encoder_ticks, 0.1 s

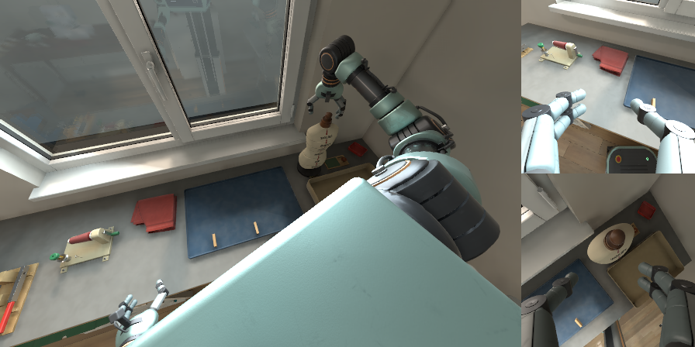R joints 17 67 96 52 -106 142, 452 -596 457, 6 -27 -96, -79 -61 12, 85, tips 0 -52 146, 12 50 146, -12 51 147. L joints -57 6 137 0 -29 95, 303 240 272, 77 -3 -63, -3 -100 1, 63, tips 0 41 145, 12 -39 146, -12 -40 146. Torso joints 916. Base. Head -35 56. Camera 108 -43 905, 46 -32 -83, -57 -82 0
2236,2807,3135,2637,842,3663,85,0,-52,146,12,50,146,-12,51,147,1395,2112,3605,2048,1723,3126,63,0,41,145,12,-39,146,-12,-40,146,916,0,0,2048,1650,2685

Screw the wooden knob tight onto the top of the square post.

2190,2811,3256,2593,822,3754,86,0,-53,145,12,51,146,-12,51,146,1396,2110,3605,2049,1722,3123,63,0,41,145,12,-40,146,-12,-40,146,916,0,0,2048,1650,2685
